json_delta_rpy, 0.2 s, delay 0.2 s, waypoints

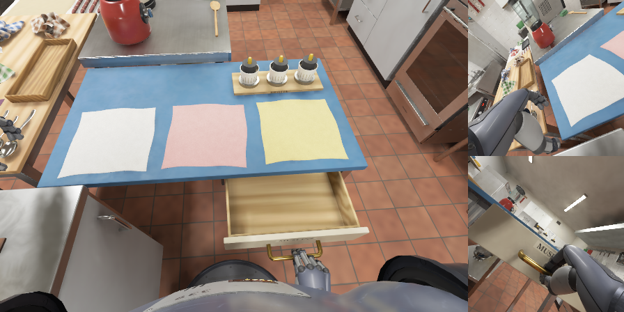R 197 -182 767, 76 -1 -64, 64 0 76, 0, tips 16 44 123, 19 53 125, 6 47 124, -10 43 56, -22 42 51. L 435 469 1021, 0 0 -100, -100 -8 0, 66, tips 15 -6 125, 23 -87 125, 6 -88 126, -10 -40 66, -22 -39 60. Base. Head -5 58. Camera 121 -6 1429, 53 -5 -85, -9 -100 0

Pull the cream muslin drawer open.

{"right": {"position": {"x": -15.5, "y": 1.4, "z": 4.9}, "rotation": {"roll": 0.1, "pitch": 0.3, "yaw": 0.1}, "thumb": {"thumb_x": 3.1, "thumb_y": 26.6, "thumb_z": -14.0}, "index": {"index_x": 0.9, "index_y": -15.3, "index_z": -6.6}, "middle": {"middle_x": -1.0, "middle_y": -12.3, "middle_z": -8.0}, "ring": {"ring_x": 0.6, "ring_y": -1.2, "ring_z": 0.1}, "little": {"little_x": 0.7, "little_y": -0.8, "little_z": 0.6}}, "left": {"position": {"x": -1.9, "y": 0.9, "z": 1.3}, "rotation": {"roll": 0.0, "pitch": -0.1, "yaw": -0.2}, "grip": 0.70, "thumb": {"thumb_x": 0.1, "thumb_y": -0.1, "thumb_z": 0.0}, "index": {"index_x": 0.0, "index_y": -0.9, "index_z": 0.0}, "middle": {"middle_x": 0.0, "middle_y": -0.2, "middle_z": 0.0}, "ring": {"ring_x": 0.0, "ring_y": 0.0, "ring_z": -0.1}, "little": {"little_x": 0.7, "little_y": 0.0, "little_z": -0.6}}, "base": {"forward": -0.7, "left": 0.0, "turn_left": 0.0}, "head": {"pan": 0.4, "tilt": -0.5}}
